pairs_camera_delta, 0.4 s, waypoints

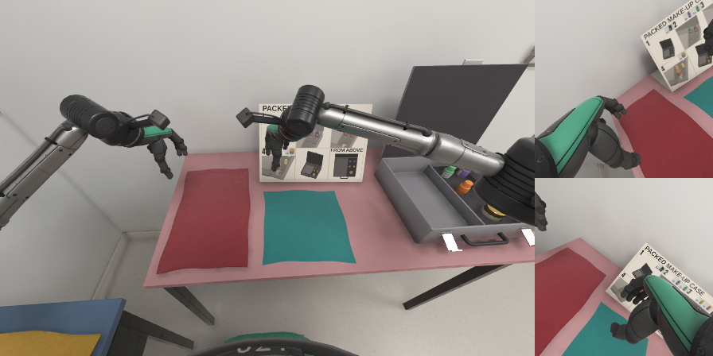R 14 -53 554, -10 70 70, -16 -71 69, 50, tips 15 15 124, 21 79 125, 4 79 125, -12 80 122, -27 82 109. L -247 -43 544, 13 69 71, -6 72 -69, 74, tips 15 -2 124, 24 -91 126, 6 -91 125, -10 -40 66, -22 -39 60. Base. Head -3 44. Camera 612, 0 -70 -72

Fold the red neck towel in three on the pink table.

R: position x=+1 y=+0 z=+0 thumb thumb_x=+0 thumb_y=+0 thumb_z=+0 index index_x=+0 index_y=+0 index_z=+0 middle middle_x=+0 middle_y=+1 middle_z=+0 ring ring_x=+0 ring_y=+0 ring_z=+0 little little_x=+0 little_y=+0 little_z=+0 | L: position x=+1 y=+0 z=+0 rotation rx=+0.0 ry=+0.0 rz=+0.2 grip=-1 thumb thumb_x=+0 thumb_y=+0 thumb_z=+0 index index_x=+0 index_y=+0 index_z=+0 middle middle_x=+0 middle_y=+0 middle_z=+0 ring ring_x=+0 ring_y=+0 ring_z=+0 little little_x=+0 little_y=+0 little_z=+0 | base forward=-1 left=+49 turn_left=+0.0 | head pan=+0.0 tilt=-0.1
